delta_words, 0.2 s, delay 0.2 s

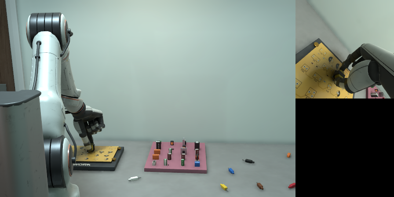R -254 528 1443, 25 97 4, 6 -6 100, 8, tips 31 45 178, 32 91 180, 8 57 91, -14 54 83, -30 53 77. Base. Camera 593, -1 23 97, 100 3 0

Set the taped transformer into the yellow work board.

R left 1 up 1 near 1 tipaway 1 cw 1 close 1t500501500i500499500m500500500r499500500l501500500 B500500500
